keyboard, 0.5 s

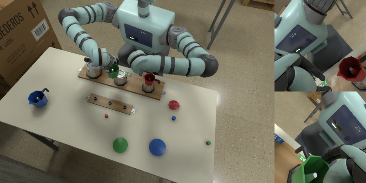R -108 673 586, 0 100 -1, 43 1 90, 61, tips 13 4 105, 17 77 105, 3 78 105. L 47 647 544, -1 100 0, -10 0 -99, 6, tips 13 -26 104, 13 -53 105, 5 -37 62. Base. Camera 821, 4 83 55, 100 -4 0

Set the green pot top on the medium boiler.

R> d34 f12 w30 q20 x14 L> d101 f37 s45 e9
